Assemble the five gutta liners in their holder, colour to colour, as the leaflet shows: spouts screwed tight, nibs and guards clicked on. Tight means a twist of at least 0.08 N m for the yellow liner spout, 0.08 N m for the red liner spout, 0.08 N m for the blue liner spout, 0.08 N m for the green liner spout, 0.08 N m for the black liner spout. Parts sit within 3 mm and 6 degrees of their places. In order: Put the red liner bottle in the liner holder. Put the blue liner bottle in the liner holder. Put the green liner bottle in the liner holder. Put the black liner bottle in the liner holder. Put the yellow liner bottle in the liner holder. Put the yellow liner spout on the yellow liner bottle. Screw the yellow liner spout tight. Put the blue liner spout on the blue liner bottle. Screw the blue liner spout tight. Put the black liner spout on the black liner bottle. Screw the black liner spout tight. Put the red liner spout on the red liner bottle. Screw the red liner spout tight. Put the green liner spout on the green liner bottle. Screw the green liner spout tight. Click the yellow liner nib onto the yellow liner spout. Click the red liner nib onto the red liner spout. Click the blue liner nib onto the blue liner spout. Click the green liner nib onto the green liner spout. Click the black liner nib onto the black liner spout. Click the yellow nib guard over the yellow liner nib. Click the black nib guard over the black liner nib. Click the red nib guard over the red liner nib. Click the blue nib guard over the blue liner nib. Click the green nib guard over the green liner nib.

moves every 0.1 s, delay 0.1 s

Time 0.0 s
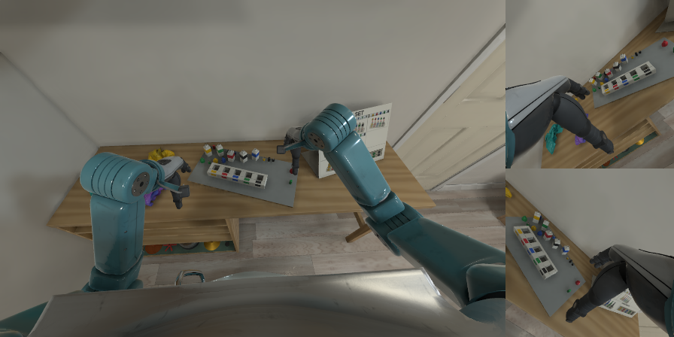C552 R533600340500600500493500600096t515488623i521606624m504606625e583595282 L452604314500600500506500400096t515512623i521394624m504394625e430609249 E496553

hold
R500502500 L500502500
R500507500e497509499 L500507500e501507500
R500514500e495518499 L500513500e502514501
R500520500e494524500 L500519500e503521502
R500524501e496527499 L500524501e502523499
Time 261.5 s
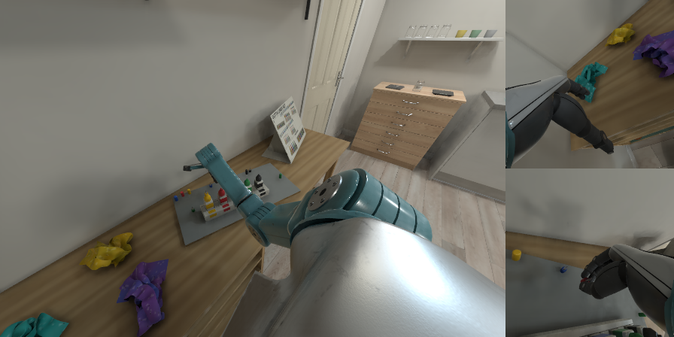C537 R462624391500600501498499600005t516537624i524557625m506557625e512604320 L415614227505600497587494450096t515512623i521394624m504394625e458616174 E440538

R512470464i499495498e506506493
R512474465t500510497i499494498m500494497
R512480467
R509490473
R505501484
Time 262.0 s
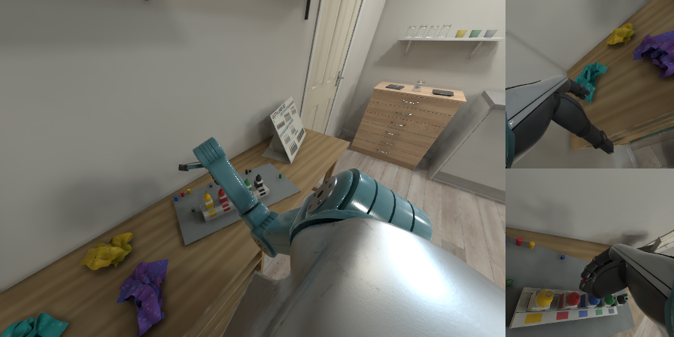C537 R468611375500600500499500600005t516537624i524557625m506557625e515607315 L415614227505600497587494450096t515512623i521394624m504394625e458616174 E440538

R502507493
Rt499507498i499497499m500496499
R500502499
hold
Rm500496498
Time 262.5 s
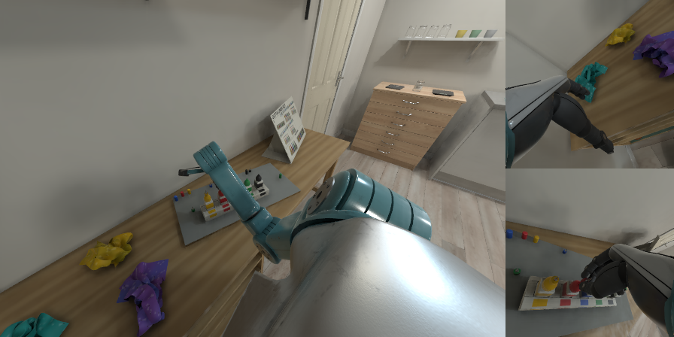C537 R470611369500600500499500600005t516536624i524557625m506557625e517609312 L415614227505600497587494450096t515512623i521394624m504394625e458616174 E440538

hold
hold
hold
R501502501
R501504502
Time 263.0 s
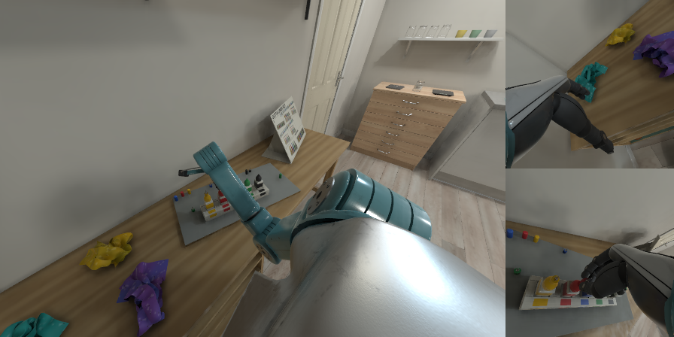C537 R470612369500600500499500600005t515536624i523557625m506557625e517609312 L415614227505600497587494450096t515512623i521394624m504394625e458616174 E440538

R501506501
R500507500
R500507500
R500507500
R500508500
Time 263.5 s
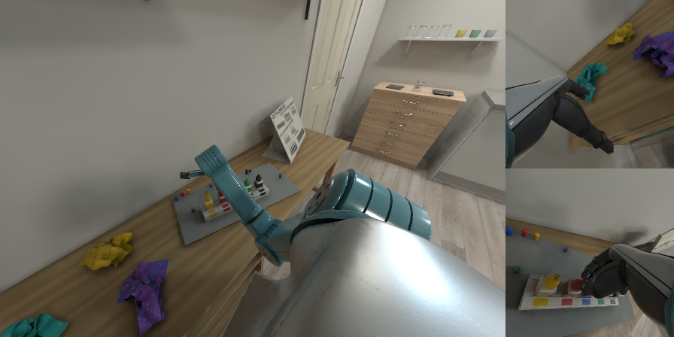C537 R471614369500600500499500600005t515536624i523557625m506557625e518610311 L415614227505600497587494450096t515512623i521394624m504394625e458616174 E440538

R500508500
Rt499509497m500496498
Rt499511497i499496499m500495498
R500502500t500512496
R500500500
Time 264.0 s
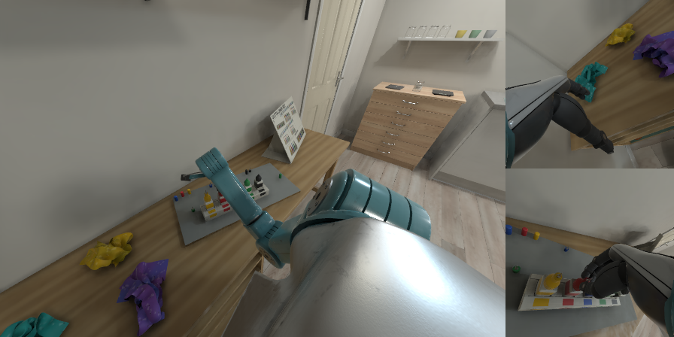C537 R470616369500600500499500600005t515536624i523557625m506556624e519610310 L415614228505600497587494450096t515512623i521394624m504394625e458616174 E440538

R500498500
R500496500i499495498
Rt500509497i500496498m500495498
R500498500t499507498i500497499m500496498
hold
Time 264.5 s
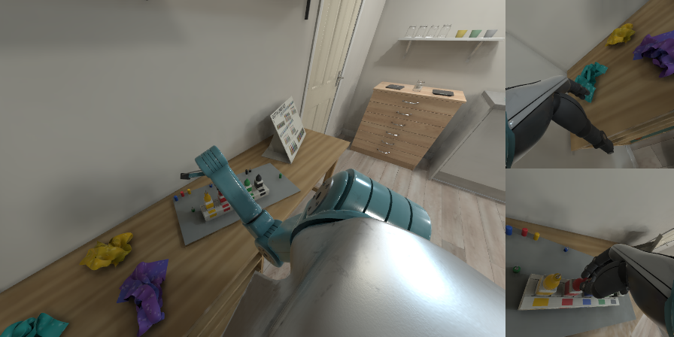C537 R471615369500600500499500600005t515537624i524557625m506557625e518610311 L415614227505600497587494450096t515512623i521394624m504394625e458616174 E440538

hold
hold
hold
hold
R500501500
R500502500t500506498i499498499m500497499
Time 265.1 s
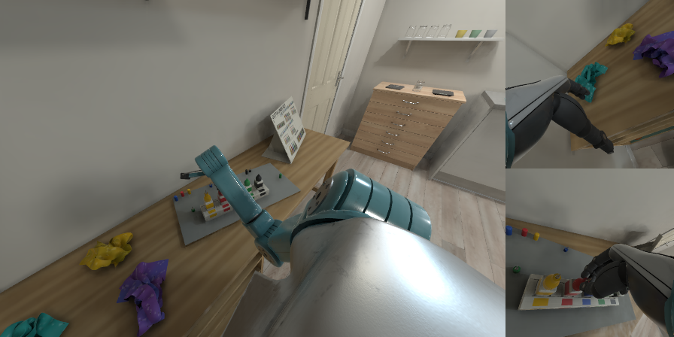C537 R471615369500600500499500600005t515536624i524557625m506557625e518610311 L415614227505600497587494450096t515512623i521394624m504394625e458616174 E440538

R500502500t500502500i500499500m500499500
R500502500t500499500i500501500m500501500
Rt500499500i500501500m500501500
Rt500498500i500502500m500502500
Rt500498500i500503500m500503500
Rt500494500i500506500m500506500
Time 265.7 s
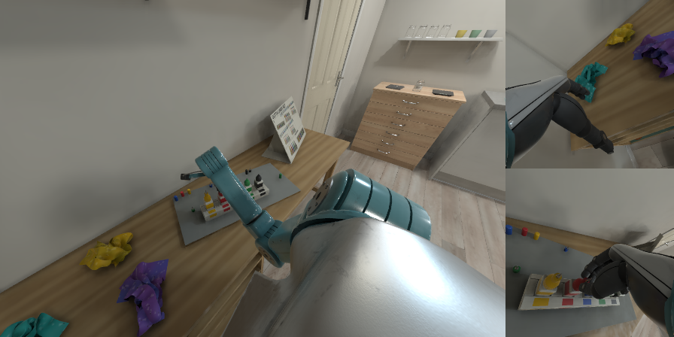C537 R471615369500600500499500600009t515534624i524558625m506558625e518610311 L415614227505600497587494450096t515512623i521394624m504394625e458616174 E440538

Rt500495500m500506500
R500499500m500504500
R500493500
R500484501
R498473503500501500500
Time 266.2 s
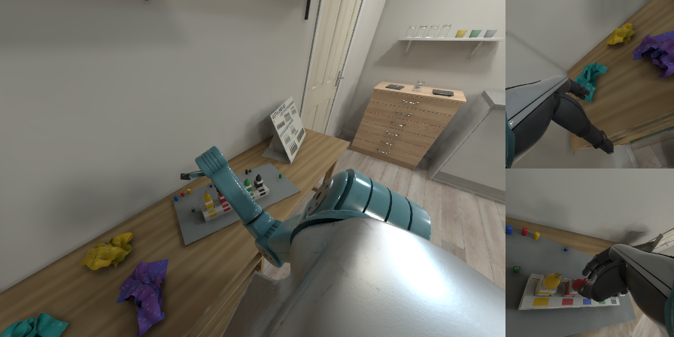C537 R471615369500600500499500600020t515529624i524564625m506565625e518610311 L415614227505600497587494450096t515512623i521394624m504394625e458616174 E440538

R495467507500502500500t500499500i500501500m500501500e475486513
R488483518500502500500e473487508
R480507528500502500500
R478525533500503500500
R478532533501503500500
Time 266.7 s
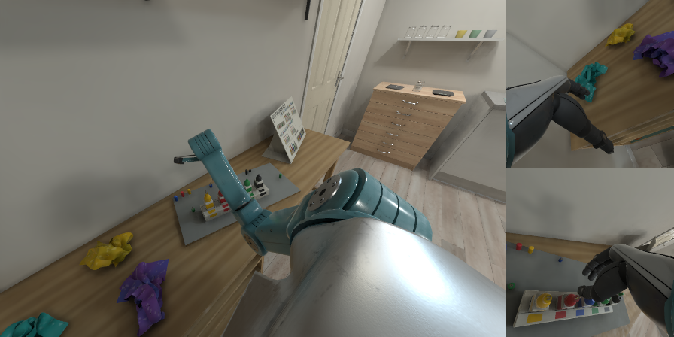C537 R466606376500600499501501600022t515528624i524565625m506566625e508604316 L415614228505600497587494450096t515512623i521394624m504394625e458616174 E440538

R478535532501503500500
R478535531
R480533529501502501500
R482530526501503501500
R486523520
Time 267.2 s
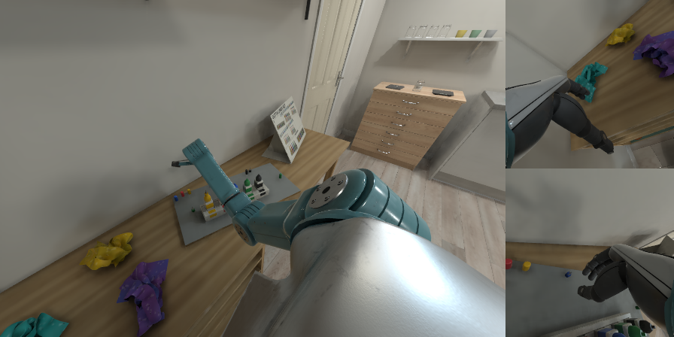C537 R455623392501600499506501600022t515528624i524565625m506566625e502599320 L415614227505600497587494450096t515512623i521394624m504394625e458616174 E440538

R491516514
R496509508
hold
R499501501
hold
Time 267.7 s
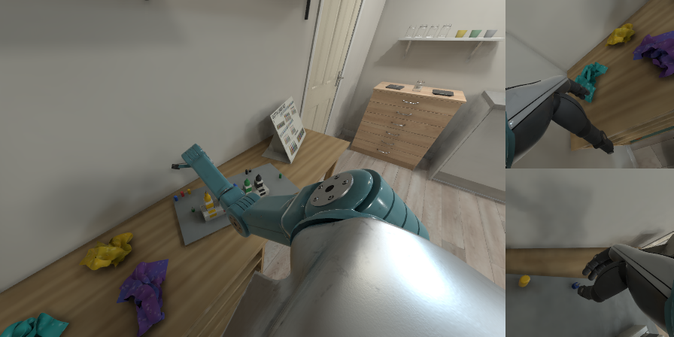C537 R450630399500600499508501600022t515528624i524565625m506566625e499595323 L415614227505600497587494450096t515512623i521394624m504394625e458616174 E440538

hold
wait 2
R500507500
R500515500
R500520500
R501520500t500503500i500498500m500498500
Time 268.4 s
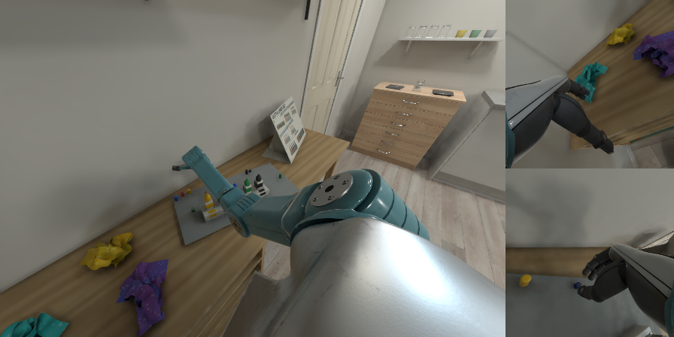C537 R450632399500600500508500600022t515528624i524565625m506566625e499596322 L415614227505600497587494450096t515512623i521394624m504394625e458616174 E440538

R501516500t500506500i500495500m500495500
R500510500
R500505500t500505500i500495500m500495500
R500502500t500505500i500495500m500495500
R500501500t500501500i500499500m500499500
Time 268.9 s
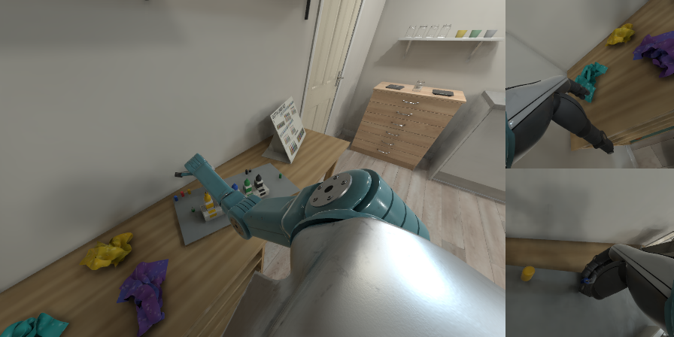C537 R450640399500600500508500600012t515534624i524560625m506561625e500596322 L415614227505600497587494450096t515512623i521394624m504394625e458616174 E440538

Rt501506498i499498499m500498499
Rt501510496i499496498m500496497
Rt501512495i499495498m500494497
Rt500508497i499496499m500495498
R500496500t500506498m500496499
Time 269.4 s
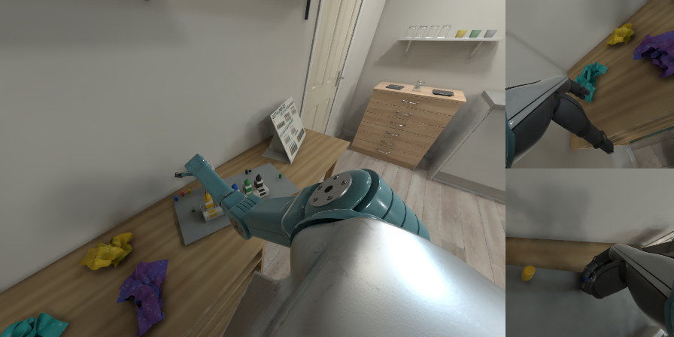C537 R450640399500600500508500600006t516537623i524558625m506559625e500596322 L415614227505600497587494450096t515512623i521394624m504394625e458616174 E440538

R501490499
R505481496500501500500
R512474492
R519471487500501500500t500507498
R526472482t500509498i499495499m499495498
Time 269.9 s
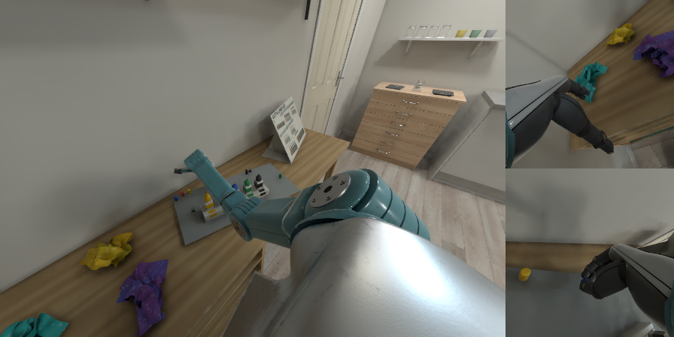C537 R453633397500600500509500600006t516537623i524558625m507559625e501598321 L415614227505600497587494450096t515512623i521394624m504394625e458616174 E440538

R531474478499501499500t500510497i499495498
R533475476499501499500
R533475476t500511497i499494498m500494498e521512493
R534476476500502500500
R533478477
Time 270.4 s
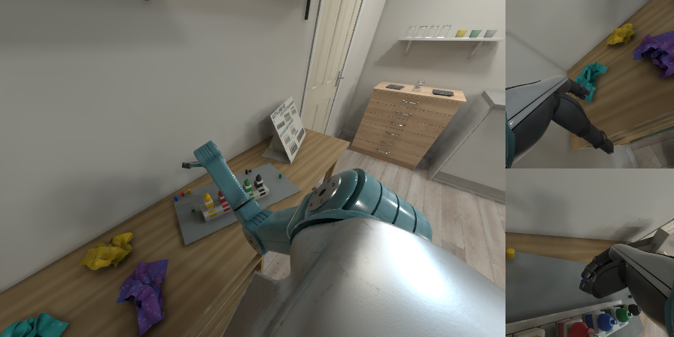C537 R468619386500600500510500599005t516537624i523558625m506558625e511605316 L415614227505600497587494450096t515512623i521394624m504394625e458616174 E440538

R530481479499501499500
R524487483
R516496489499501499500t499510496i499495498
R509501494
R504502497
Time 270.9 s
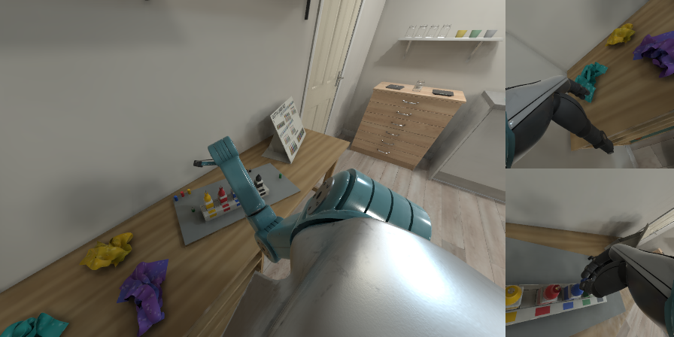C537 R482611377500600500512500599005t516537624i524557625m506558625e518609313 L415614227505600497587494450096t515512623i521394624m504394625e458616174 E440538

hold
hold
hold
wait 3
R501502501
R502504501
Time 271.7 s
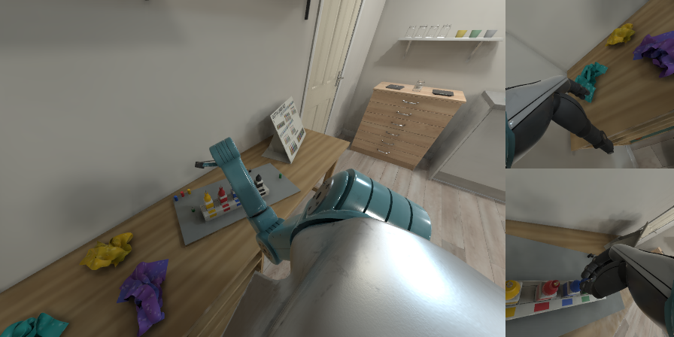C537 R483612376500600500513500599005t515537624i524557625m506558625e519610312 L415614227505600497587494450096t515512623i521394624m504394625e458616174 E440538

R502506500
R501507500
R500507500
R500508500
R500508500
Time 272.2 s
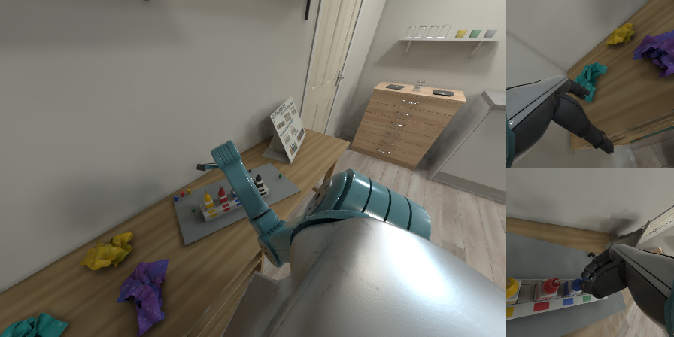C537 R483615376500600500513500599005t515537624i524557625m506558625e520610311 L415614227505600497587494450096t515512623i521394624m504394625e458616174 E440538

R500508500
hold
hold
R500503500
R500500500
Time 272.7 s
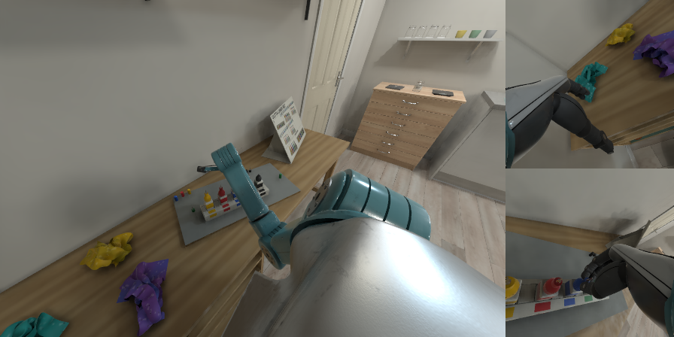C537 R483616377500600500513500599005t514536624i523556624m506557624e521611310 L415614228505600497587494450096t515512623i521394624m504394625e458616174 E440538

R500498500
R501497500
R500497500
R500498500
hold
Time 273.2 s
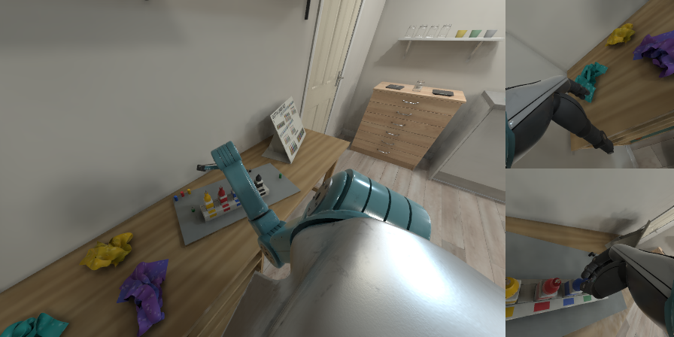C537 R483615376500600500513500599005t514537624i524557625m506557625e520611311 L415614227505600497587494450096t515512623i521394624m504394625e458616174 E440538

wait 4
Rt500506499i500498500m500497499
R500501500t501500500i500499500m500499500
Rt500499500i500501500m500501500
Rt500498500i500502500m500502500
Ri500503500m500503500
Rt500498500i500503500m500503500
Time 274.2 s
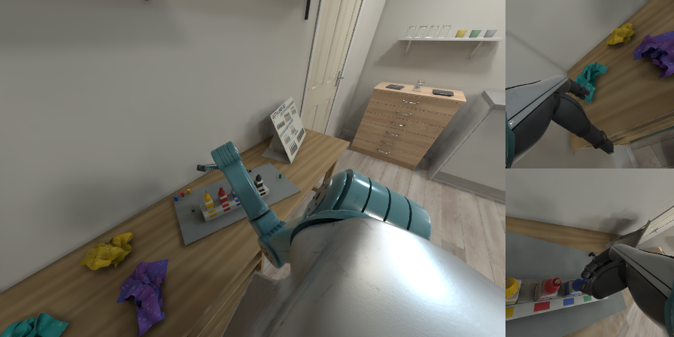C537 R483615376500600500513500599009t515534624i524558625m506559625e520611310 L415614227505600497587494450096t515512623i521394624m504394625e458616174 E440538

Rt500495500i500505500m500505500
hold
R499494500
R498486499i500502500
R492476498500499500500t501498500i500502500m500502500
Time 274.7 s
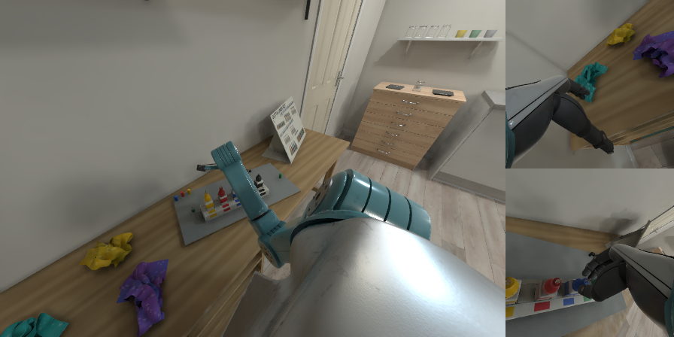C537 R483614376500600500513500599019t515530624i524563625m506564625e520610311 L415614227505600497587494450096t515512623i521394624m504394625e458616174 E440538

R484471495
R472477491500498500500
R461488487500498500500e469491498
R455497485500497500500
R452501485500497500500
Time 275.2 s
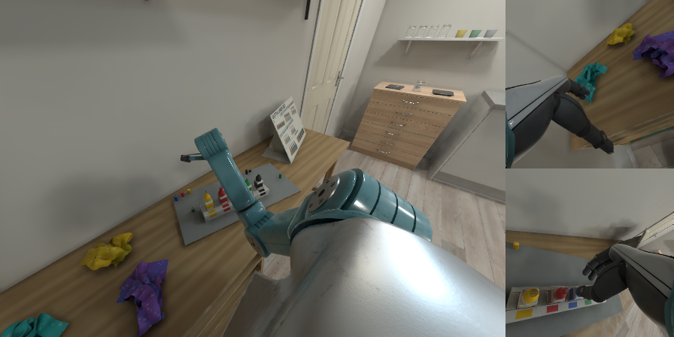C537 R472604373500600500510500599023t515528624i524565625m506566625e509606315 L415614227505600497587494450096t515512623i521394624m504394625e458616174 E440538

R453503485500497500500
R454505485
R456511486500498501500
R459518487500497501500
R470530491500497500500
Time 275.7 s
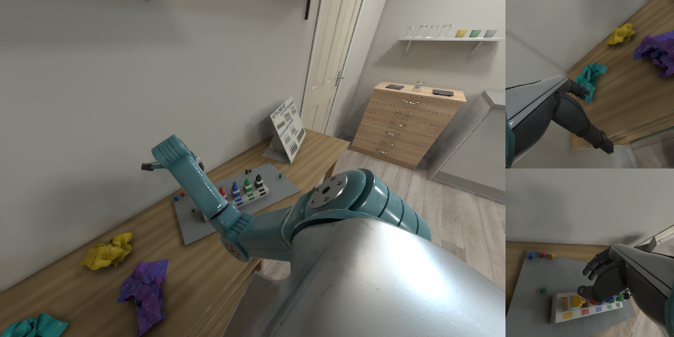C537 R448606365501600500506500600023t515528624i524565625m506566625e495601309 L415614227505600497587494450096t515512623i521394624m504394625e458616174 E440538

R482540495500497500500
R493544497
R498541499500499501500
R500531500e513508497
R500520500e512505503
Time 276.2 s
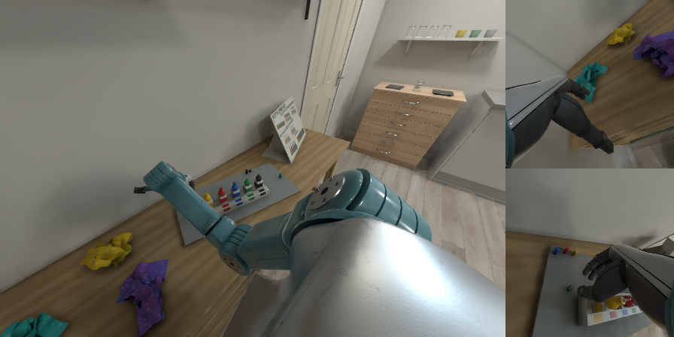C537 R439625362501600499502501600023t515528624i524565625m506566625e496604303 L415614227505600497587494450096t515512623i521394624m504394625e458616174 E440538

R501510500e509503505
R501504500e506501505
Re505500506
R500500500
Re504500506
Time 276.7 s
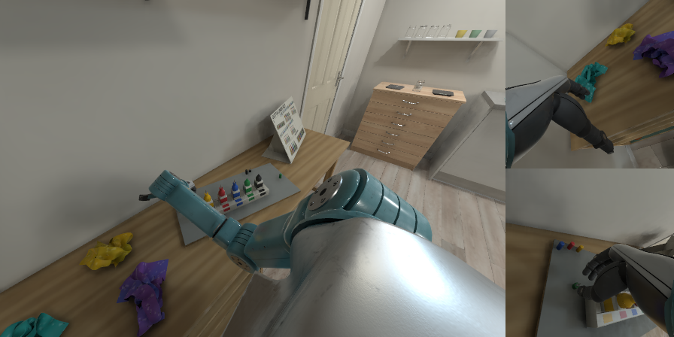C537 R439630362500600500502500600023t515528624i524565625m506566625e500606306 L415614227505600497587494450096t515512623i521394624m504394625e458616174 E440538

hold
hold
hold
R500507500e507500507
R500514501e511500511
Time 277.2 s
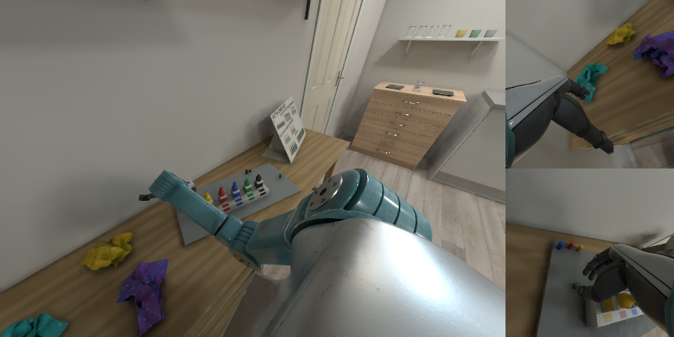C537 R439630362500600500502500600023t515528624i524565625m506566625e501606307 L415614227505600497587494450096t515512623i521394624m504394625e458616174 E440538

R501520502e512501511
R500520500t500503500i500498500m500497500e511501509
R500516499t500506500i500496500m500495500e509500507
R500510500e506499505
R500505501t500505500i500496500m500495500
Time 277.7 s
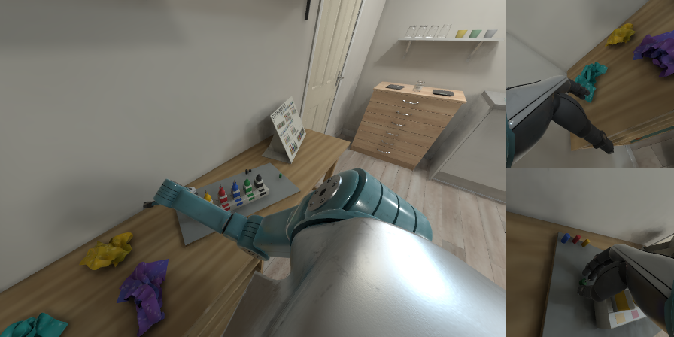C537 R439639362501600500502500600019t515530624i524564625m506564625e506606312 L415613227505600497587494450096t515512623i521394624m504394625e458616174 E440538

R500503500t500504500i500496500m500495500
Rt500504500i500496500m500495500
Rt499500500i500499500m500499500
R500500500t500504499m500499499
Rt500508497i499498499m500497498
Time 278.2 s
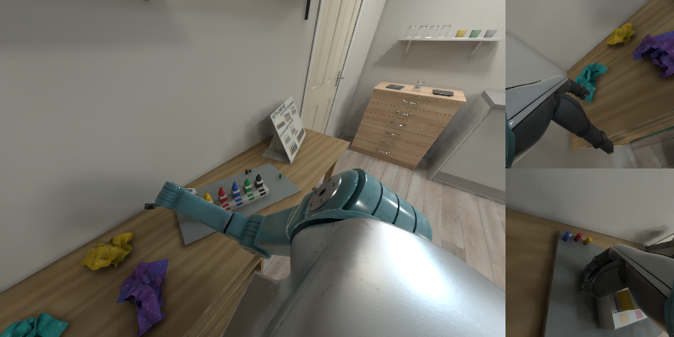C537 R439640362500600500502500600009t516535625i524559625m506558626e507606313 L415614227505600497587494450096t515512623i521394624m504394625e458616174 E440538

Rt501511496i499497498m500495497
R500495500t500507498i499497499m500496498
R500487500t500507498i499496499m500495498
R500475501t500506498
R500464500
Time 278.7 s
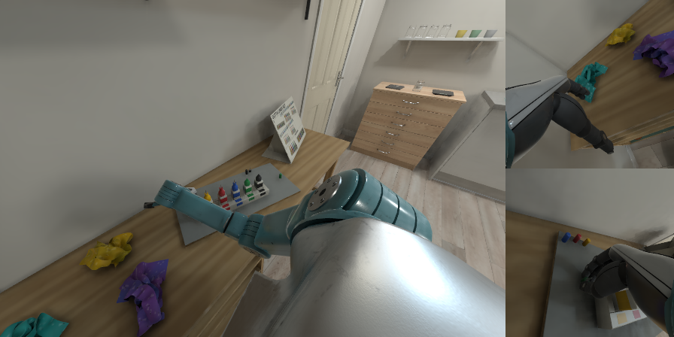C537 R439638362500600500502500600006t515537624i523559625m506558625e506605313 L415614227505600497587494450096t515512623i521394624m504394625e458616174 E440538

R500455500
R500449500
R505449502t501509497
R514452505t501510497i500496499m500495498
R527463510t501511497i499495499m500494498e505495512
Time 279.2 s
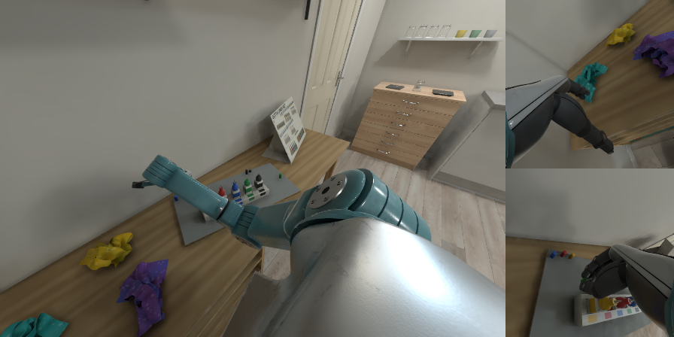C537 R440615362500600500502500600006t515537624i523558625m506558625e502600318 L415614227505600497587494450096t515512623i521394624m504394625e458616174 E440538

R539478515i499495498e512505502
R547492518e520512496
R550499519e527512500
R551501519500502499500e529510502
R550502519500506499500e524509499
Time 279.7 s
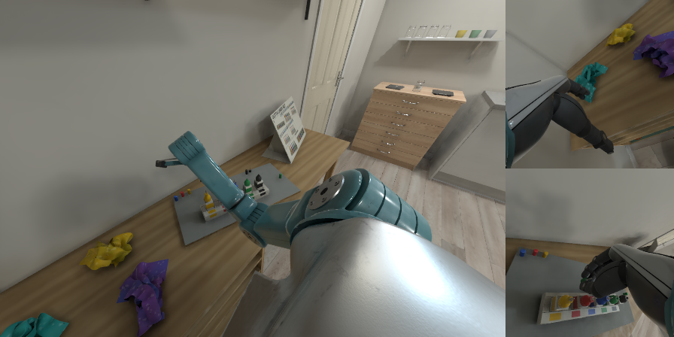C537 R460605370500600500502500600005t515537624i523558625m507558625e509603320 L415614227505600497587494450096t515512623i521394624m504394625e458616174 E440538

R550501519500510500500e519507497
R550501518500512500500e517506498
R548504517500512499500e518505499
R543510516500511499500
R532513513500508499500
